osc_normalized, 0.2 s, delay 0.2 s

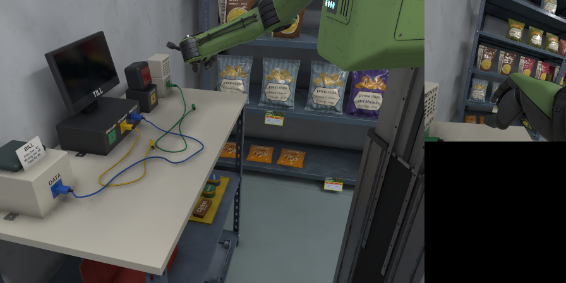R 230 -775 127, 1 -58 -81, -64 -63 44, 30, tips 20 19 125, 21 65 126, 4 65 125, -12 44 112. Base. Camera 410 525 539, -15 -86 -49, -99 17 0

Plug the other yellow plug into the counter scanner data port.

[0.062, 0.125, -0.045, 0.021, -0.145, -0.317, 0.37, 0.000, 0.000, 0.000, 0.000, 0.000, 0.000, 0.000, 0.000, 0.000, 0.000, 0.004, 0.007, 0.000, 0.000, 0.000]
